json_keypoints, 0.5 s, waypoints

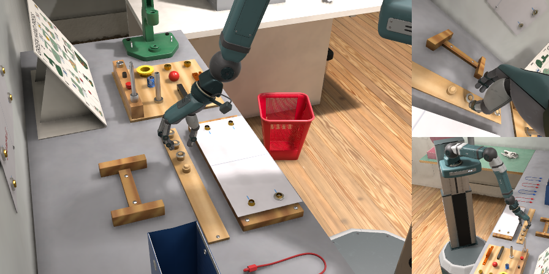R 509 407 39, 0 0 -100, 76 65 0, 32, tips 15 24 124, 24 70 125, 6 70 125. Base. Camera -135 1216 811, 46 -66 -59, -82 -57 0
{"arm": {"points": [508.8, 407.0, 159.4, 489.3, 390.2, 39.3, 528.5, 423.9, 39.4], "thumb": [15.2, 23.6, 124.4], "index": [23.8, 70.1, 125.3], "middle": [6.5, 70.4, 125.4]}, "base": [0.0, 0.0, 0.000]}

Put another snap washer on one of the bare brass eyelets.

{"arm": {"points": [508.1, 407.5, 128.0, 488.5, 390.7, 8.0, 527.8, 424.6, 8.0], "thumb": [15.3, 23.4, 124.4], "index": [23.7, 70.2, 125.2], "middle": [6.5, 70.5, 125.3]}}
